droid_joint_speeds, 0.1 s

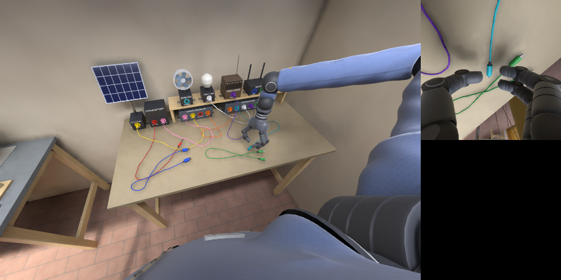R joints 110 62 -128 117 -68 10 -67, 581 -402 893, -16 12 -98, -87 -48 9, 29, tips 0 -27 158, 15 25 160, -15 25 160. Torso joints 733. Base. Head -15 49. Camera 131 -28 1545, 63 -16 -76, -26 -97 0

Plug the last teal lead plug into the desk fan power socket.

[-0.25, -0.05, 0.11, -0.07, 0.01, -0.12, -0.09, 0.85, 0.000, 0.015, 0.000, 0.000, -0.024, 0.000, 0.000, -0.024, 0.000, 0.021, 0.000, 0.000, 0.00, 0.00, 0.00]
